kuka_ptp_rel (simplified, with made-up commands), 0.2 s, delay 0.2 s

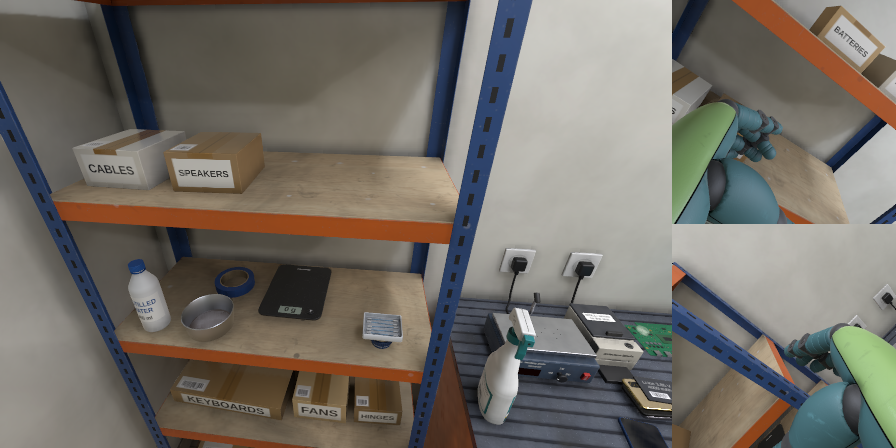R joints 91 63 -40 134 75 -66 133, 423 -116 571, 31 93 -18, 94 -33 -10, 96, tips 15 -12 123, 21 106 124, 4 106 125, -13 107 122, -28 104 102. L joints -21 77 113 124 102 -92 100, 237 407 639, 73 -66 -21, -68 -72 -12, 91, tips 15 12 123, 19 -106 124, 4 -83 122, -13 -90 122, -28 -97 106. Camera 131 41 630, 78 39 -49, 45 -89 0

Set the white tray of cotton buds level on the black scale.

L: GRIP(71.5)
L: SET_middle({middle_x 0.3, middle_y -1.3, middle_z -0.6})
L: SET_little({little_x -1.1, little_y -1.9, little_z -11.3})
